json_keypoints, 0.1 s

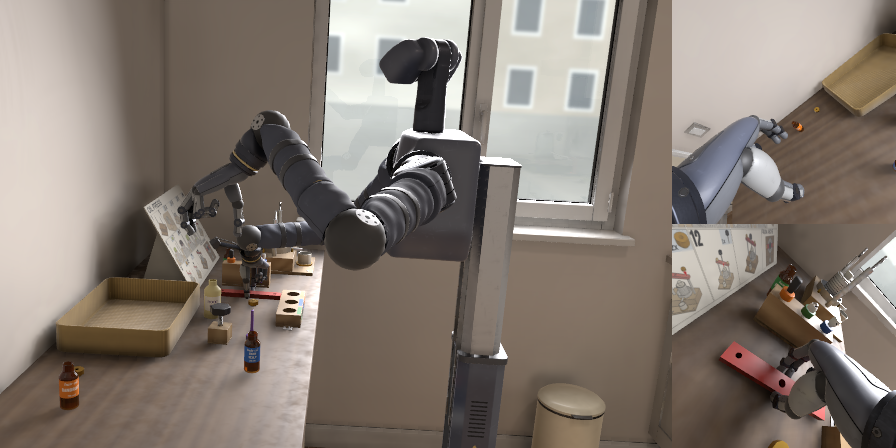R 513 -402 15, 0 0 -100, -1 -100 0, 27, tips 15 25 124, 24 67 125, 6 68 125, -10 40 66, -21 39 59. L 469 291 375, 0 0 -100, -100 0 0, 73, tips 15 -3 125, 24 -91 126, 7 -91 125, -10 -40 66, -22 -39 60. Base. Camera 196 1540 682, 3 -97 -22, -100 -4 6
{"right": {"points": [512.6, -402.3, 134.9, 512.7, -378.5, 14.9, 512.4, -425.6, 14.8], "thumb": [15.1, 25.4, 124.0], "index": [23.6, 67.4, 125.2], "middle": [6.1, 67.6, 124.9], "ring": [-9.8, 40.4, 65.6], "little": [-20.9, 38.8, 59.3]}, "left": {"points": [469.5, 291.3, 495.0, 422.5, 290.9, 375.2, 515.4, 291.1, 374.8], "thumb": [15.0, -2.8, 124.7], "index": [24.0, -90.6, 125.6], "middle": [6.6, -90.7, 125.3], "ring": [-9.8, -40.1, 65.9], "little": [-21.5, -38.8, 59.5]}, "base": [0.0, 0.0, 0.000]}

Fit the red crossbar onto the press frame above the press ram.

{"right": {"points": [512.8, -402.3, 134.8, 512.8, -387.1, 14.8, 512.6, -416.9, 14.7], "thumb": [17.1, 48.0, 117.2], "index": [22.6, 56.2, 122.3], "middle": [6.0, 57.4, 121.1], "ring": [-9.8, 40.5, 62.5], "little": [-20.9, 38.8, 57.4]}, "left": {"points": [469.7, 291.2, 495.0, 422.4, 290.8, 375.2, 515.8, 290.9, 374.8], "thumb": [15.1, -2.2, 124.7], "index": [24.0, -90.8, 125.6], "middle": [6.6, -90.8, 125.3], "ring": [-9.9, -40.1, 65.7], "little": [-21.3, -38.7, 59.5]}}
